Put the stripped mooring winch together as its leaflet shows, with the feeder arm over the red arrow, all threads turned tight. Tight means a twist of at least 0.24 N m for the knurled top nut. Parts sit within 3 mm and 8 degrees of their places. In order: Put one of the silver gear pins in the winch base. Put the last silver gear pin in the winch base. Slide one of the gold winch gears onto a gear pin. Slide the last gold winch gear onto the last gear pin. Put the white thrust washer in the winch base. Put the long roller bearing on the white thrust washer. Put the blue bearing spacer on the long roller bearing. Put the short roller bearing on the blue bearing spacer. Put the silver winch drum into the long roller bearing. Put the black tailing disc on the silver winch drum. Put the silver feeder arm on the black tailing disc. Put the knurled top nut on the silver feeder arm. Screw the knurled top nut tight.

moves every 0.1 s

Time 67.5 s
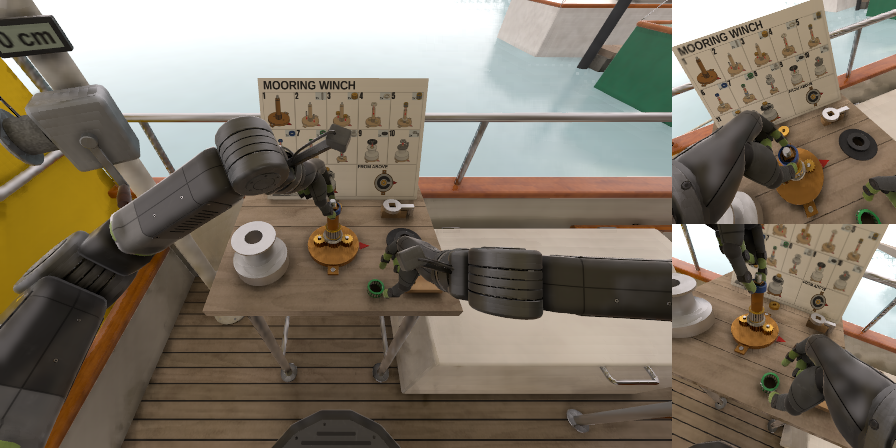C547 R522606311461592500500500600029t515516625i515577626m507544574r490540566l478539559e619558274 L495585340539592500500500400017t515476624i515433625m506455562r490457556l478458551e408577295 E500538

Lt501491498i501509497
Lt501489498i501510498
L499502499t502483496i502516496
L499508499t501482495i502517495
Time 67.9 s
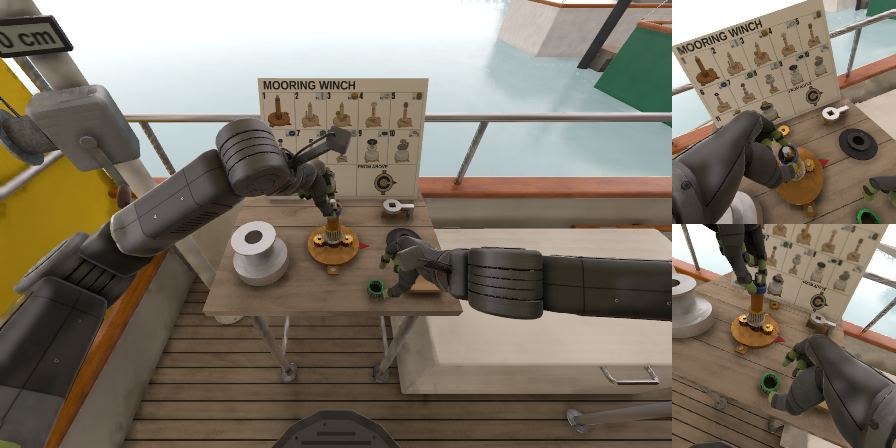C547 R522606311461592500500500600029t515516625i515577626m507544574r490540566l478539559e619558274 L495586340539592500500500400017t515476624i516433626m506455562r490457556l478458551e408577295 E500538

L499515499
L499522499t501484496i502516495
L499521499t501486497i502514496e495510494
L499515499i502513497e496506496
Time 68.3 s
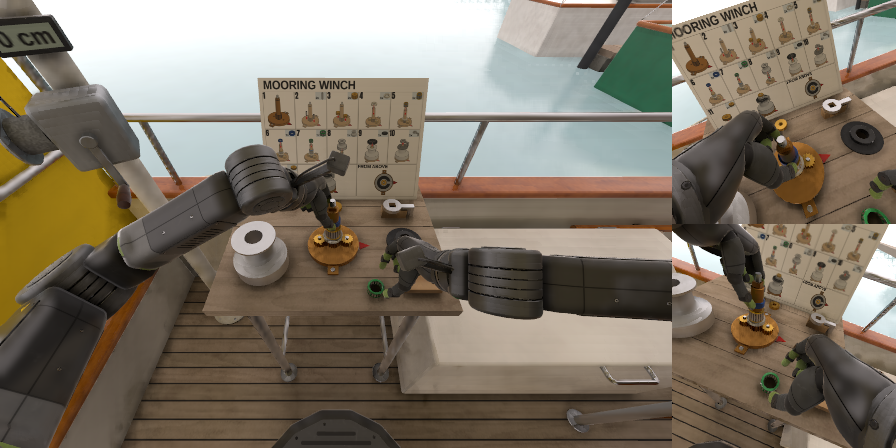C547 R522606311461592500500500600029t515516625i515577626m507544574r490540566l478539559e619558274 L495595340539592500500500400017t515476624i515433625m506455562r490457556l478458551e407582293 E500538

L499507499t501487497e498503498
Li502512497
Lt501488498i502512497
Lt501489498i502511497
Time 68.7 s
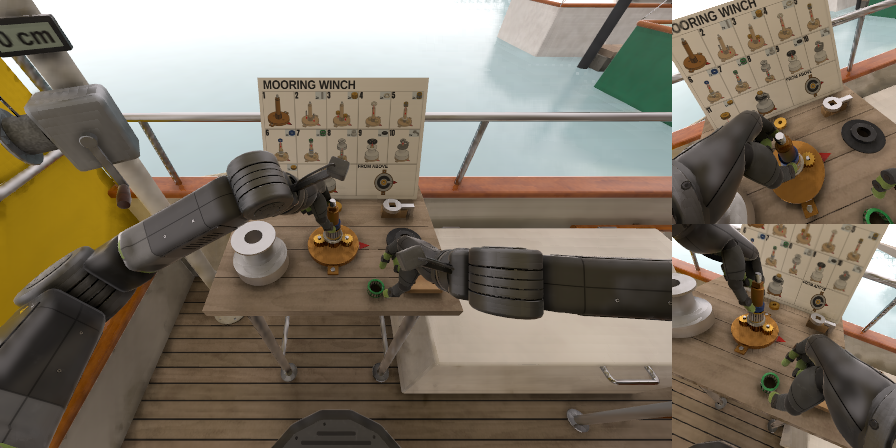C547 R522605311461592500500500600029t515516625i515577626m507544574r490540566l478539559e619558274 L495596340539592500500500400017t515476624i515433626m506455562r490457556l478458551e406582292 E500538

Lt501490498
R498501499 Li501509498
R497505499 Lt501490498
R494510499 Li501510498
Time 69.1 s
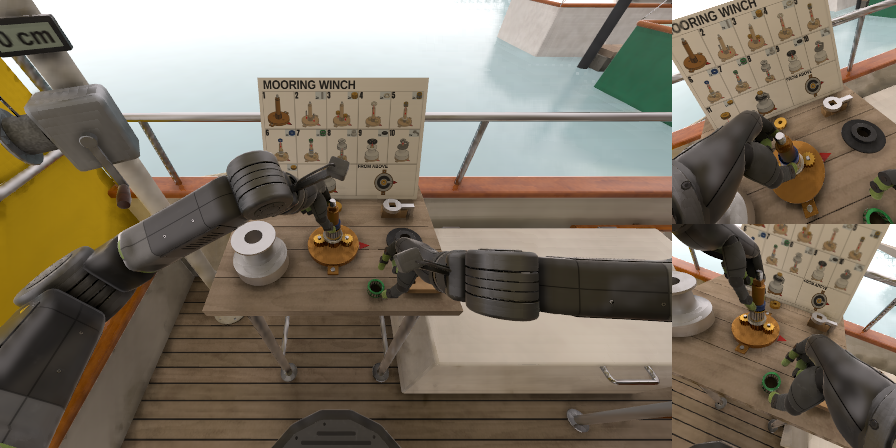C547 R521607311461592500500500600029t515516625i515577626m507544574r490540566l478539559e619559274 L495596340539592500500500400017t515476624i515433626m506455562r490457556l478458551e406582292 E500538

R492515500
R492516499
R495512499 Lt500491498i501508498
R497507499 Lt500492498i501507498m500500501r500500501l501500501
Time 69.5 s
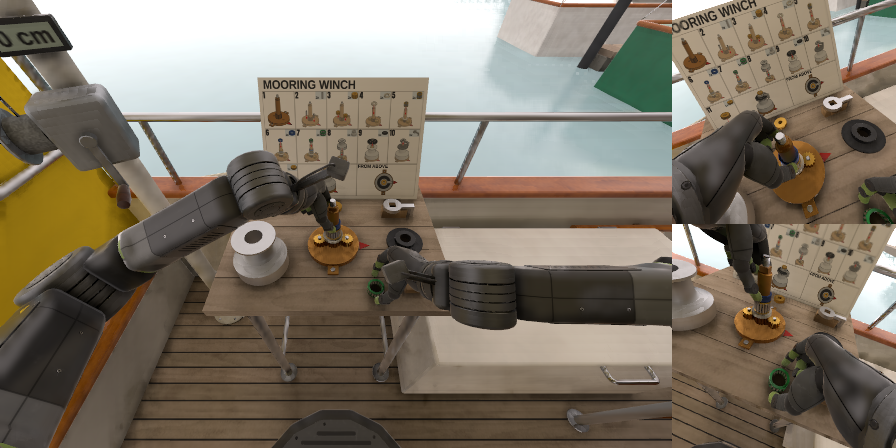C547 R519613311461592500500500600029t515516625i515577626m507544574r490540566l478539559e616563277 L495596340539592500500500400017t515476624i515433626m506455562r490457556l478458551e406582292 E500538

Lt500493499m500500502r500501501l501501501
Lr500501502
Lt501489498i502511498r500500501
Lt501486497i502513497r500499500
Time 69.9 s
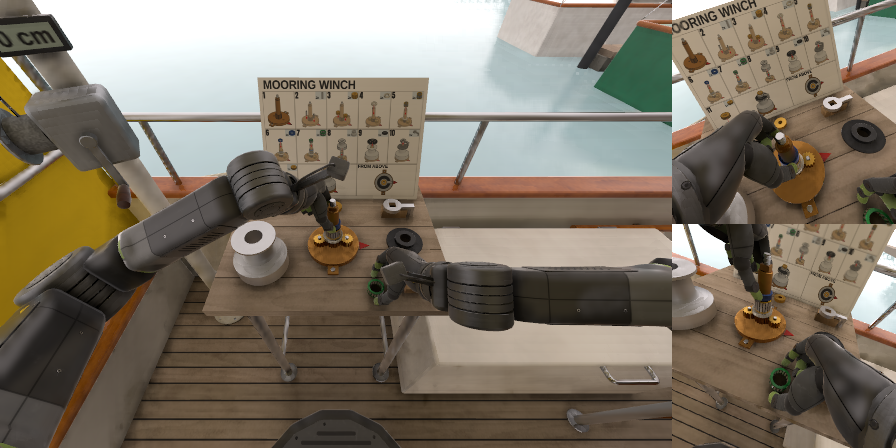C547 R518614311461592500500500600029t515516625i515577626m507544574r490540566l478539559e616563277 L495596340539592500500500400017t515476624i515433626m506455564r490458558l479459552e406582292 E500538

R500500499t500505500i500494500 Lt501493499i501507499r500500499
L500500499t500501500i499500500
Rt500505500i500494500 Li500499500
Rt500505500i500494500 Lt500502500i500498500
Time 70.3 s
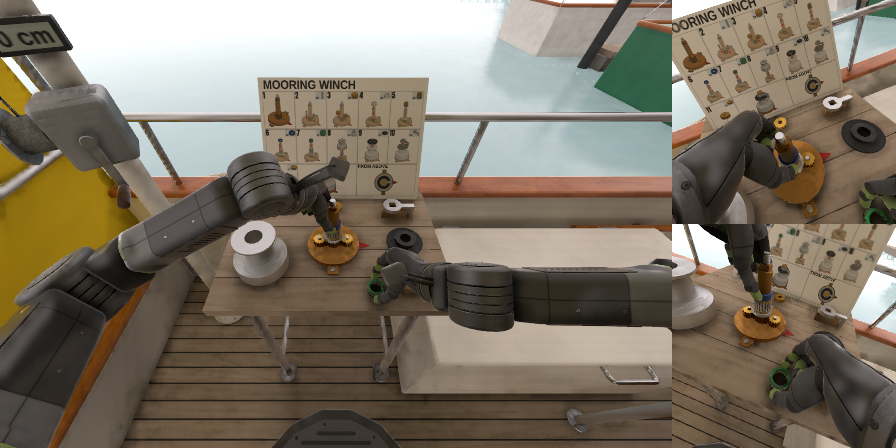C547 R518614311461592500500500600022t515521625i515571626m507544574r490540566l478539559e616564277 L495596340539592500500500400019t515478625i515432626m506455564r490458557l479459552e406582292 E500538

Rt500505500 L496499499t500502500i500498500
Rt500505500 L491497499t500503500i500497500
R499496500t501509498i501489497m500500499r500500499 L481493498500500501500t500506500i500493500m500501503r500501502l500501502
R499491500t501517495i502481494m500500497r500500497l500500497 L470490496500500503500t500504500m500501506r500503504l501503503
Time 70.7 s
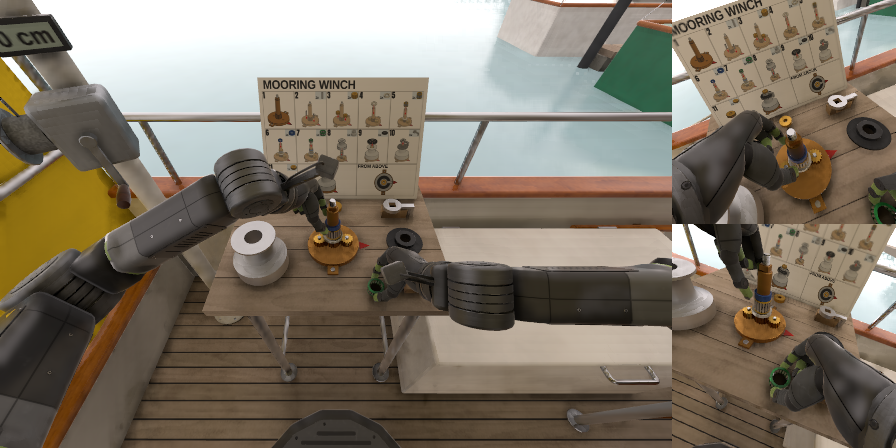C547 R518613311461592500500500600017t515524625i515568626m507544573r490540565l478539559e616563277 L489595340538593500500500400026t515482625i515426626m506456566r490459558l478460553e403582291 E500538

R496481503l501500497e497487505 L462486492501500507500m500501507r500501506l500501505
R491471509i502484496m500500497r500500497e493480511 L458484486500500512500m500500506
R486463516t501517496i503484496m500500497r500500497l501501498 L456483483500500515500m500500504r500500502l500500502
R483459520t501518495i503483495m500500497l501500498 L456485483500500516500r500500502l500500502
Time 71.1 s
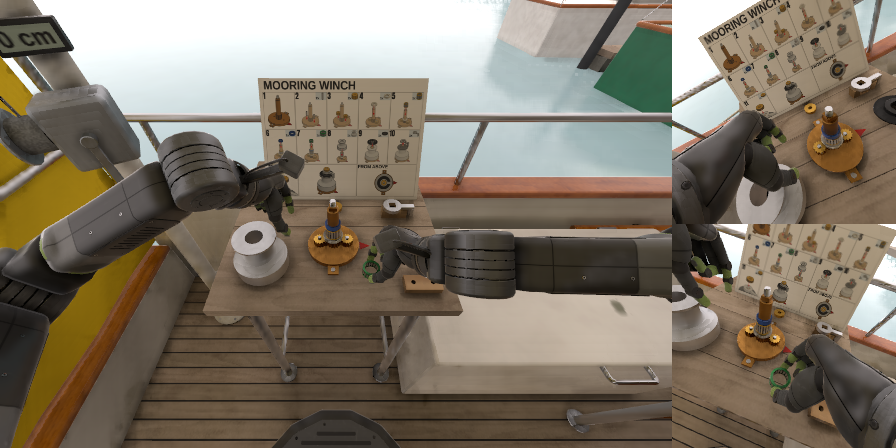C547 R514601317461592500500500600017t515524624i515567626m507544569r490540561l479540555e613556281 L471589334521598501500501400028t515483625i515424626m506456573r490460563l478461557e393575287 E500538

R482457523t501517496m500500497r500500497l500500498 L457488483499500515500r500500502
R482457523t501516496i502483495m500500497r500500497l500500498 L459491484499500514500r500500502l501500502
R481457523 L467494487500500512500r500500502
R481458523i502484496m500500497r500501498l500501498 L478497491500500508500e489490491
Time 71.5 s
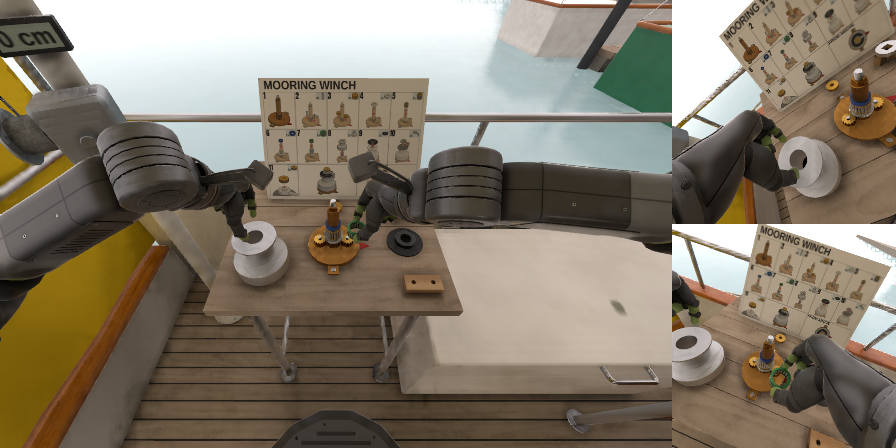C547 R508585326461592500500500600017t515524624i515567625m507544566r490540559l479540553e605547288 L456586329504600501500500400028t515483625i515424626m506456574r490460565l479461559e385569281 E500538

R481465525 L489499494500500505500
R479477527t501515497i502485496m500501497r500501498l500501498 L496499497
R480491525t501514497r499501499
R485501520t501513497i502486496l500501499 L500499500
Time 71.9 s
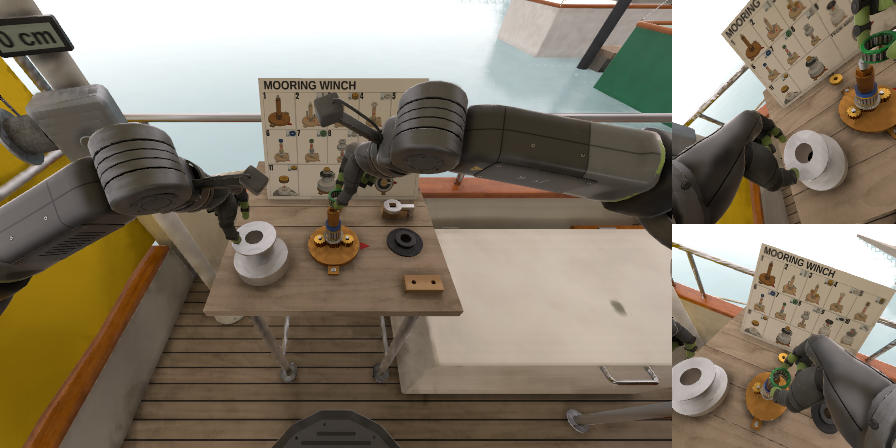C547 R499575337461592499499500600017t515524624i515567626m507545563r490541557l478541551e595542295 L453586328500600500500500400028t515483625i515424626m506456574r490460566l479461559e383567280 E500538

R491509512t500512498i502488497r499502499
R497512504t500511498i502489497
R500510500
Rt501511498
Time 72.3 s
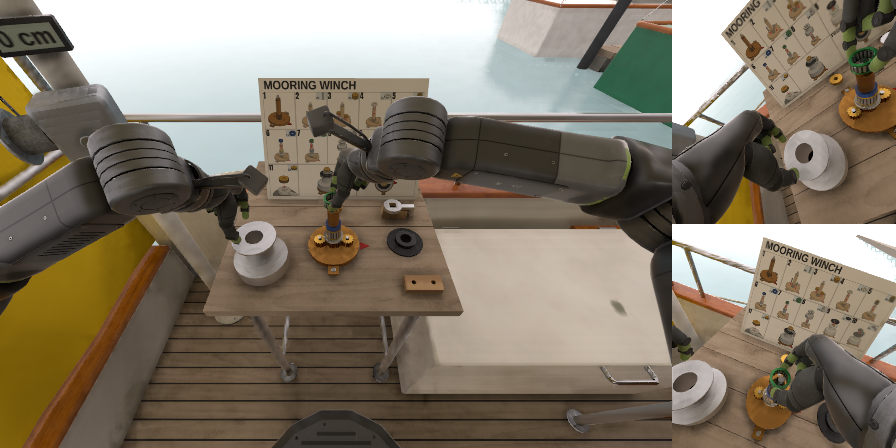C547 R496580340461592500500500600018t514523625i515567625m507545563r490543556l478542551e592544296 L453586328500600500500500400028t515483625i515424626m506456574r490460566l479461559e383567280 E500538

hold
Rt501513497
hold
Ri502488497
Rt501514497i502487497
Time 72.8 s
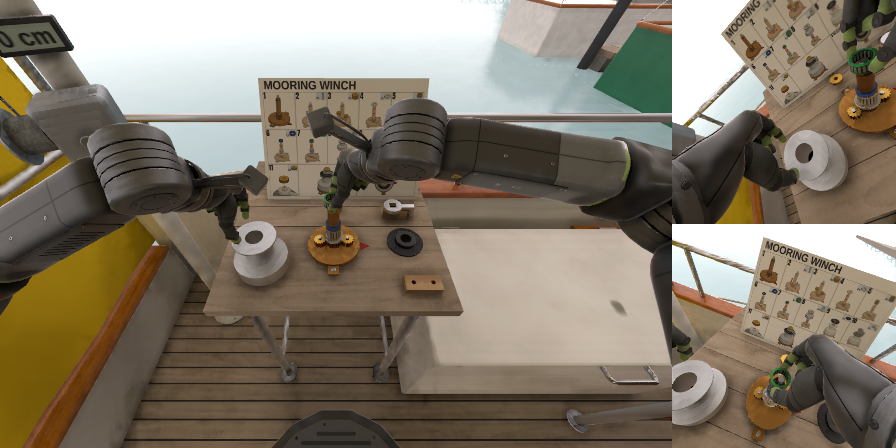C547 R496580340461592500500500600018t515524624i515567625m507545563r490543556l478542551e592544296 L453586328500600500500500400028t515483625i515424626m506456574r490460566l479461559e383567280 E500538

R502499499i502486497 L502499499
Ri502486496
hold
Rt500513497i501488497
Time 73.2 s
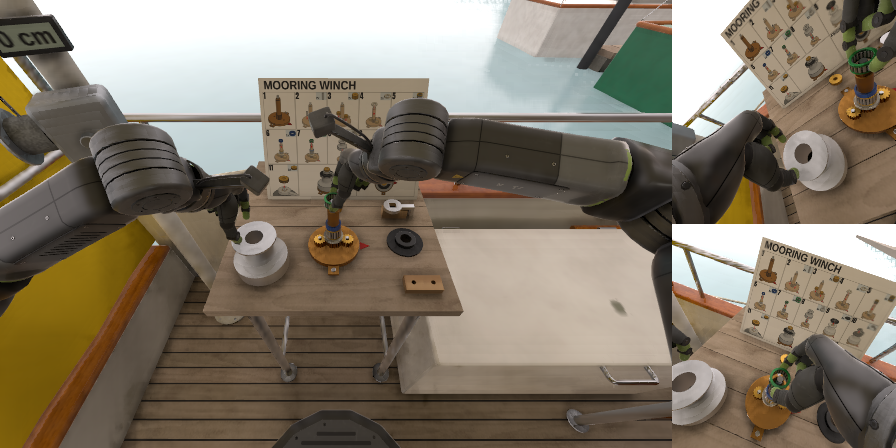C547 R497580340461592500500500600018t515524624i516567625m507545563r490543556l478542551e593544296 L453586328500600500500500400028t515483625i515424626m506456574r490460566l479461559e383567280 E500538

Rt501512497
Rt501513497
Ri502487497 Lt500503500i500495500m500500504
Lt500512501i503486501m499495523
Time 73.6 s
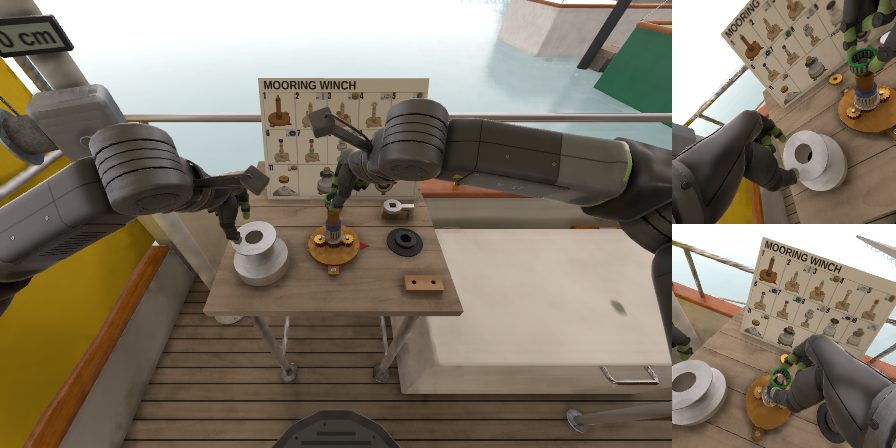C547 R497580340461592500500500600018t515524624i515567626m507545563r490543556l478542551e593544296 L453586328500600500500500400029t515484625i515422626m506456575r490460566l479461559e384567280 E500538

Lt500521500i505478500m498472544
Lt500524498i506480499m497449544
Lt500518497i506485497m500449526
Lm503464507
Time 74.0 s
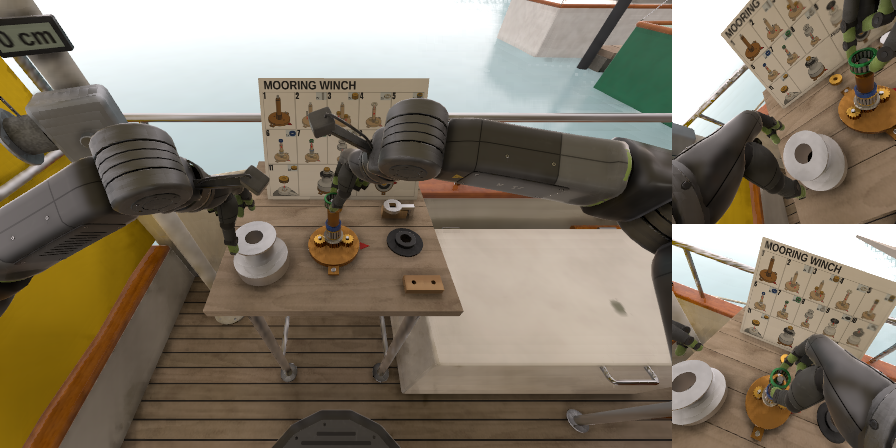C547 R497580340461592500500500600018t515524624i515567626m507545563r490543556l478542551e593544296 L453586328500600500500500400082t515506624i521399626m503420623r490460566l479461559e384567280 E500538

Lm503482500
hold
hold
hold
Rt501511498i502489497
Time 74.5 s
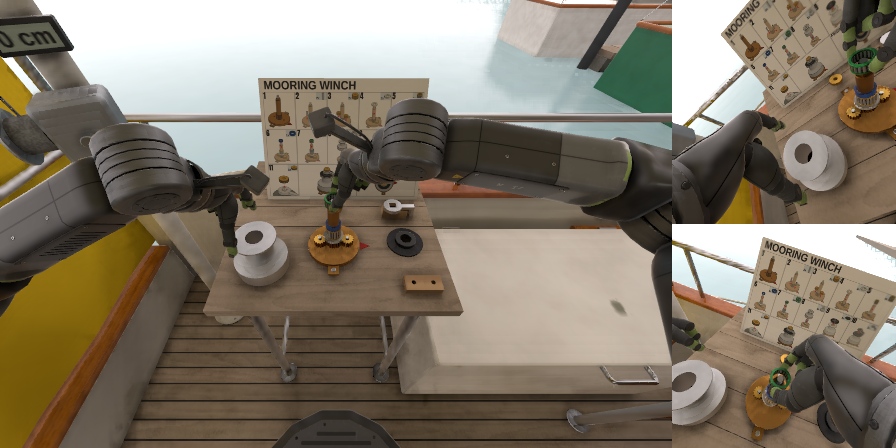C547 R497580340461592500500500600018t515524624i515567626m507545563r490543556l478542551e593544296 L453586328500600500500500400096t515513623i523398626m507393625r490460566l479461559e384567280 E500538

hold
R501499499t500510498 Lt500498501i500498499m500502500
R501501499t500512497 L501498499
R501503499t500514497i501487497e502498499
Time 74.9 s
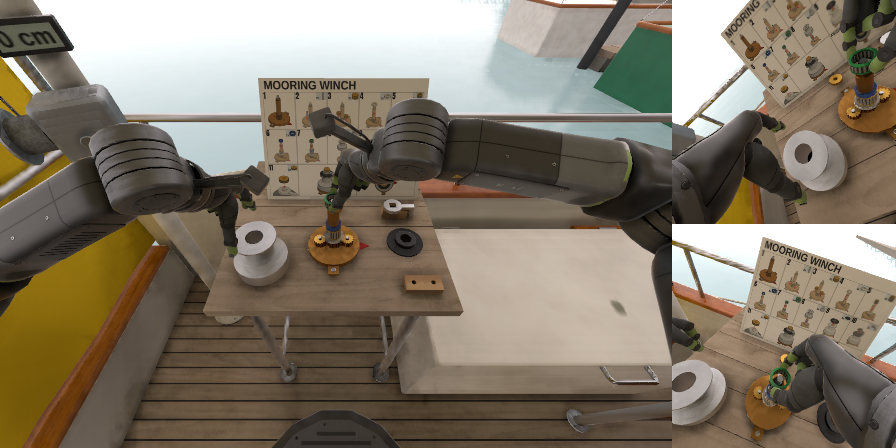C547 R497580340461592500500500600018t514523624i516567625m507545563r490543556l478542551e593545296 L453586328500600500500500400096t515512623i523400626m507395625r490460566l479461559e384567280 E500538

R501504499t501515497e502499499 L500498499
R501503499i502485496 L500498499
R500504499i502486496
R500504499t501512498i502487497
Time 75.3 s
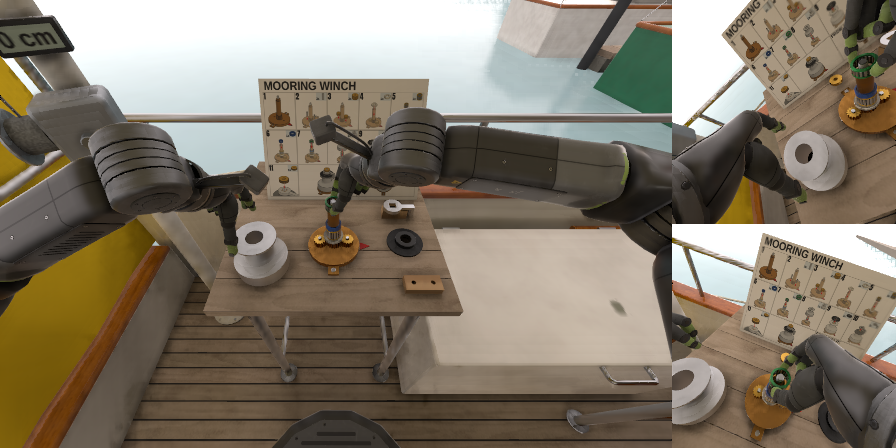C547 R497583340461592500500500600017t514524624i515567626m507545563r490543556l478542551e593545296 L453586328500600500500500400096t515511624i523401626m507395625r490460566l479461559e384567280 E500538

R501504499t501511498i501489497
R501504499t501510498i501490498
R501503499t501509498i501491498
R500501499t501508498i502492498m500500501
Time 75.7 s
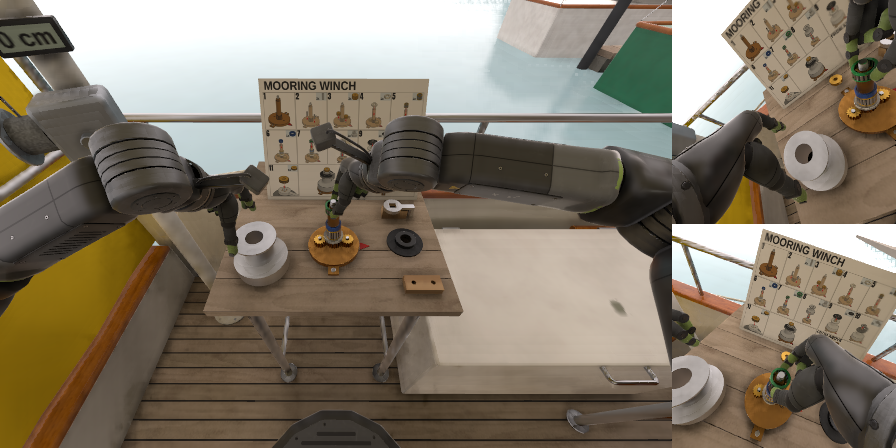C547 R497585340461592500500500600018t514523625i515568626m507545563r490543556l478542551e593546296 L453586328500600500500500400096t515511624i523401626m507395625r490460566l479461559e384567280 E500538

Rt501507498r500500501l501499501
Ri501493498m500500502
Rt501512498i501489498
Rt501518496i502484496
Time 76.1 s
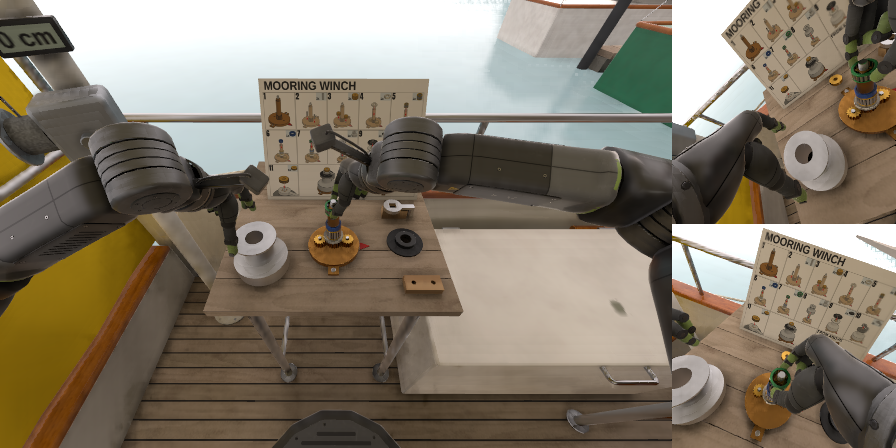C547 R497585340461592500500500600018t515523624i515567625m507545564r490543557l479541552e593546296 L453586328500600500500500400096t515511624i523401626m507395625r490460566l479461559e384567280 E500538

R501501499t501523494i503479493m500500499 Lt500502499i501494498m500498500
R501506499t501520495i503480494r500500499 L501498499
R501511499t501516496i502483495l500501499 Lm500499500
R500515499t501515497i502485496 Lt500501500
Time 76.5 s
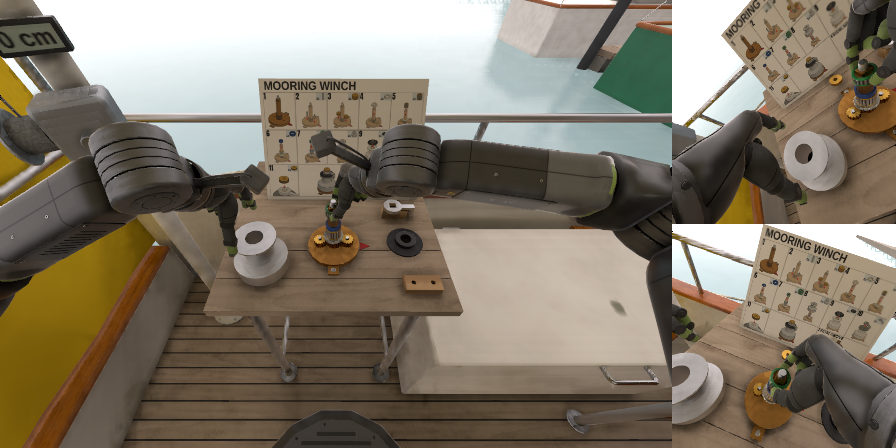C547 R497588340461592500500500600017t514524624i515567625m507545563r490542557l479541551e593548296 L454586328500600500500500400096t515512623i524398625m507394625r490460566l479461559e384567280 E500538

R500515499t501513497i502487496m500500499r500501499 L500498499
R501511499t501512497i502488497
R501505499t501511498i502490498
hold
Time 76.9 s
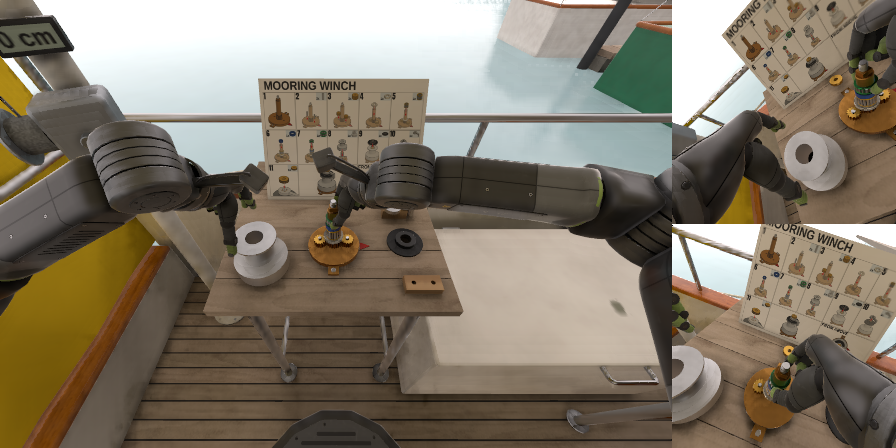C547 R497593340461592500500500600018t515523624i515567625m507545563r490543556l478542551e593550296 L453586328500600500500500400096t515513623i524398625m507394625r490460566l479461559e384567280 E500538

Rt501512497i502488497
Rt501511498
Rt500510498i501489497
L502501499
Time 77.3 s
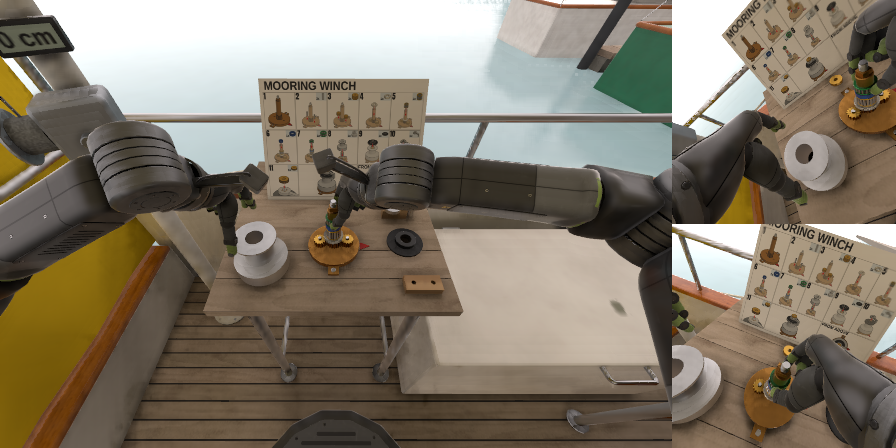C547 R497593340461592500500500600018t515523624i515567626m507545563r490543556l478542551e593551296 L453586328500600500500500400096t515513623i524398625m507394625r490460566l479461559e384567280 E500538

Rt500511497 L505505499
Rt501512497i502489497 L508510500
Ri502488497 L510516500
Rt501515497i502486496 L508517499
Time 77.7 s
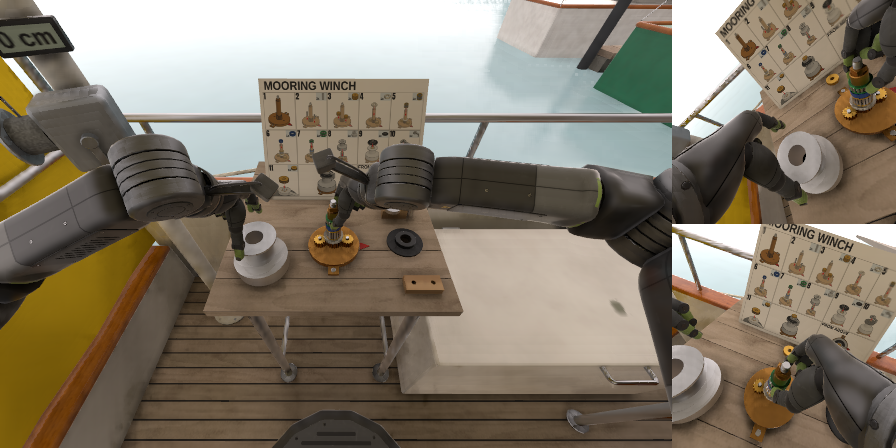C547 R497593340461592500500500600018t514524624i515567625m507545563r490543556l478542551e593551296 L456589328500600500500500400096t515513623i524398625m507394625r490460566l479461559e385569281 E500538

Rt501517496i502483495 L505514499
Rt501518496 L502508499500500500500
hold
Rt502516496
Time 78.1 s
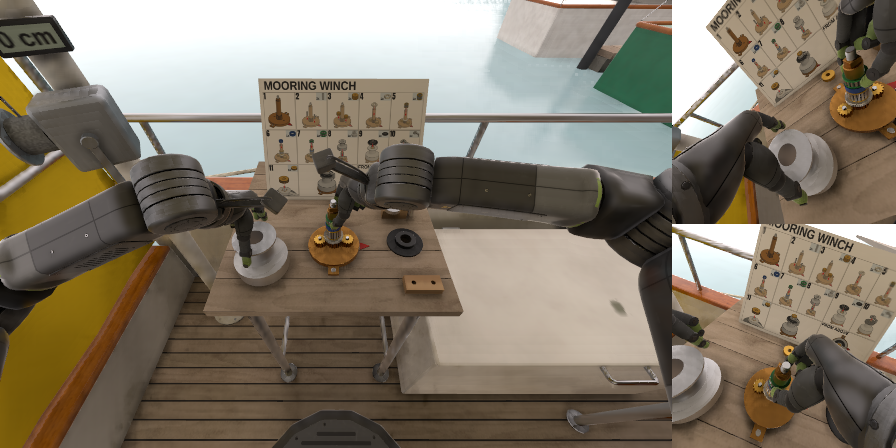C547 R497593340461592500500500600017t514524624i515567625m507545563r490543556l478542551e593551296 L457595328500600500500500400096t515513623i524398625m507394625r490460566l479461559e386572281 E500538

Ri502485496
Rt501514497
Rt500507499i501493499 L500499499t500495501i500503500m500505500
Rt499500500i500499500 L500500499i500503500
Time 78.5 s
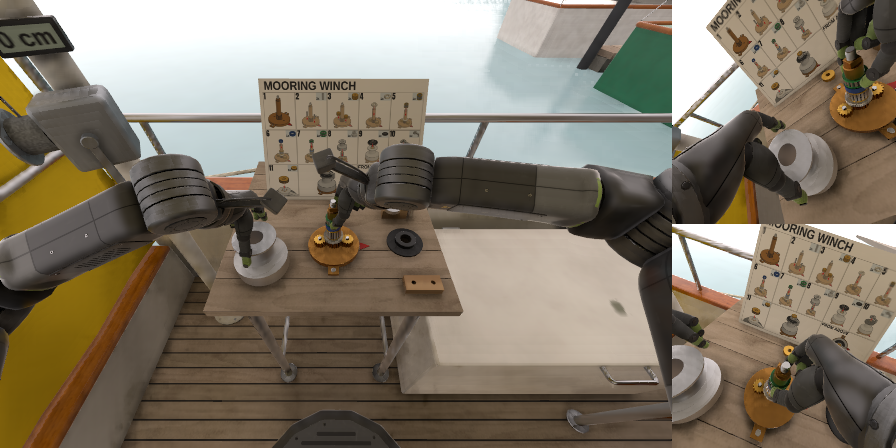C547 R497593340461592500500500600018t515524624i515567625m507545563r490543556l478542551e593551296 L457595328500600500500500400096t515511623i524399626m507395625r490460566l479461559e386572281 E500538

R500500499t500499500i500501500 Lt500496501m500505500
Rt500499500i500501500 Lt500493501i500497499m500505500
R504498499t500498500i500502500 Li500493498m500505500
R510496499t500498500i500502500 Lt500495500m500505500
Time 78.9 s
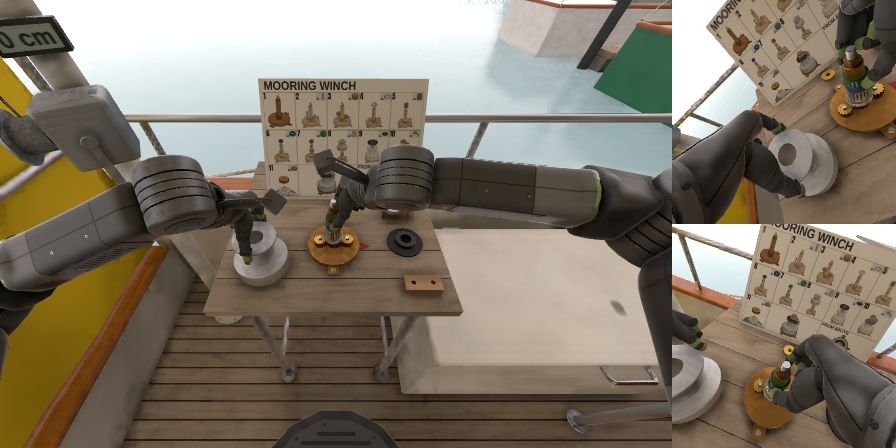C547 R497593340461592500500500600021t515522625i514569626m507545563r490543556l478542551e594551296 L457595328500600500500500400087t515505625i523403627m507401625r490460566l479461559e385572281 E500538

R522494498t500494500i500508500m500499504r500498504l500498503 Lt500501500m500505500
R536493496t500496500m500499506r500499503l500499503 Lt500502500m500505500
R546493494500500499500i501505500m500500506r500498507l501498506 Lm500505500
R551495491500499498500m499500506l500499504 Lt500491501i500501500
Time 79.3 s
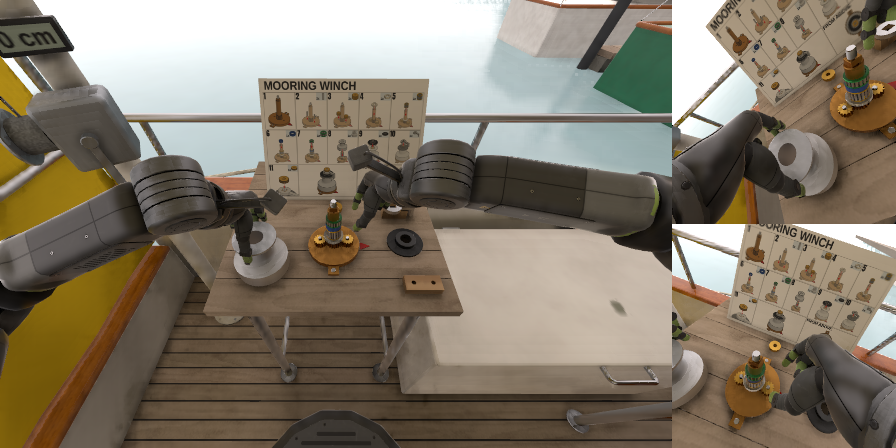C547 R508591339461592500500500600028t514517625i514577626m507544567r490542559l478541553e605550288 L457595328500600500500500400087t515505625i523398626m507406625r490460566l479461559e386572281 E500538

R553497489500499498500m499500506r500500504l500500503 Lt501472501i500511503m500512500r500500498l500500498
R554498489500500498500t501500500r500500502l500500502 Lt502456496i499519503m499520497r500500497
R552498490500500498500r500500502 Lt503452494i499519502m499525496l501500497
R549499491e527497460 Lm500526496r500500497
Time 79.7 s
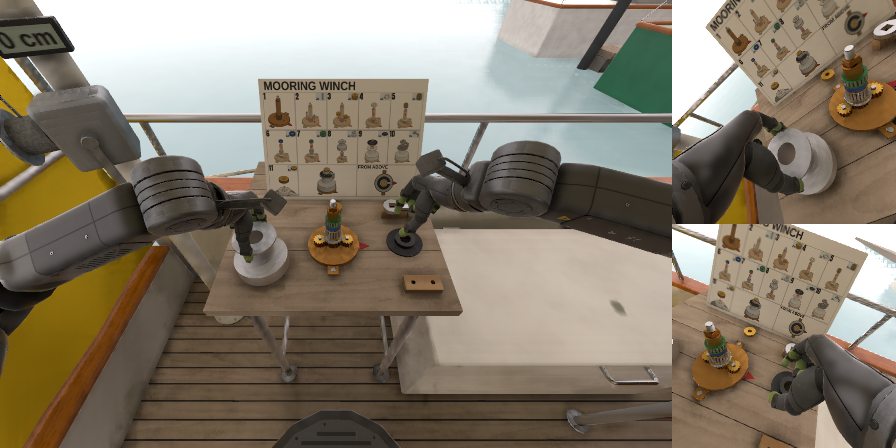C547 R531590336464593500499499600029t515517625i515577626m506544574r490541564l478540558e620551272 L457595328500600500500500400078t515499625i524405627m506406625r490460564l479461558e385572281 E500538

R540499492499500499500l501500501e520498467 Lr500500497l501499497
R527499494500500499500r500499501 Lt502454493
R514500497500500499500 Lr500500497l500500498
R505499499l500499501 Ll500500498
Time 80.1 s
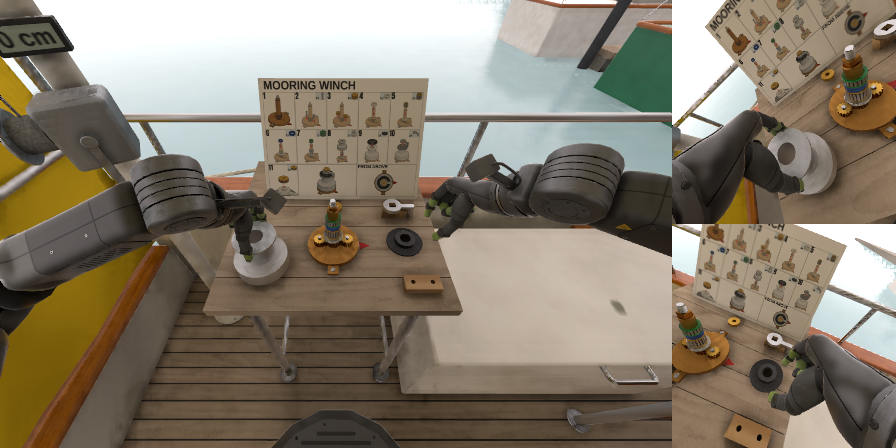C547 R546590333465594500499499600029t515517625i515577626m506544574r490540566l479540559e627550261 L457595328500600500500500400078t515499625i524405627m506406625r490460560l479460554e385572281 E500538

hold
Lr500499498l500499498
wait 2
Lr499499498l500499499
R499499499
hold
Lr500498499
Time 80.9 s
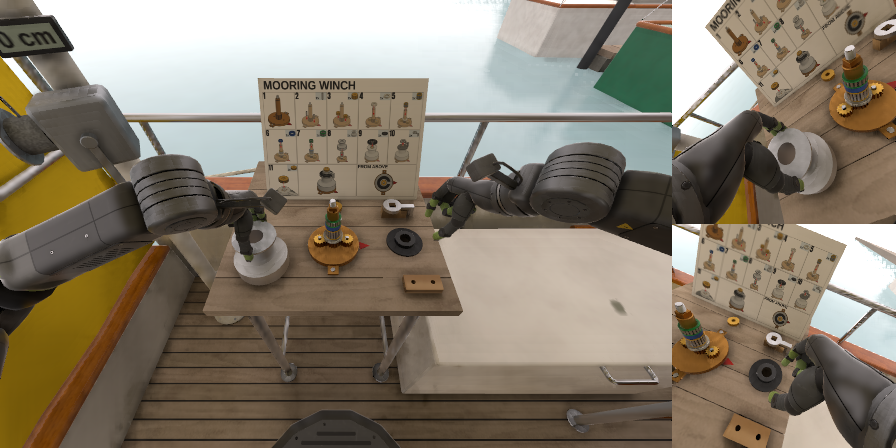C547 R546590333466594500499500600029t515517625i515577626m506544574r490540566l479539560e627550261 L457595328500600500500500400078t515499625i524405627m506406625r490457556l478459551e385572281 E500538

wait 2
Rt500499500i500501500m500500501
Rt500493501i501508501m500501510
Rt500483501i504516501m499513534
Rt500476499i507523499m499543547
